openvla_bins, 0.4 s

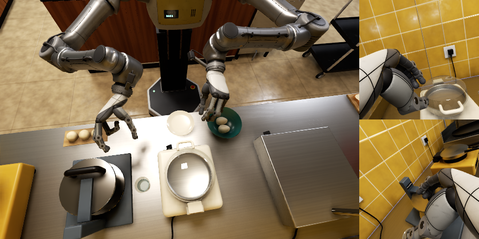R -187 69 531, 35 92 15, -90 38 -21, 75, tips 11 5 134, 25 97 136, 6 97 135, -11 43 71. L 84 -17 578, -31 85 43, -33 -51 79, 25, tips 15 -28 134, 26 -69 135, 7 -70 135, -11 -43 71. Camera 778, 4 -43 -90

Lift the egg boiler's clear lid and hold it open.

137 159 142 127 129 134 185 128 128 128 128 128 128 128 128 128 128 128 128 109 153 154 129 163 125 38 128 126 128 128 128 128 128 128 128 128 128 128
